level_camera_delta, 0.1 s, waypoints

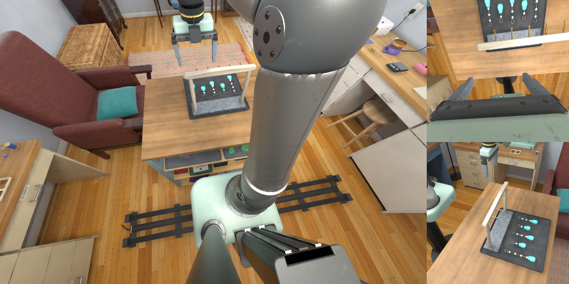R -58 318 488, 0 100 -1, 98 0 17, 110. Camera 688, 0 89 45, 100 0 0

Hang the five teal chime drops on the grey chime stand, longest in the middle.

R518518554501500500500
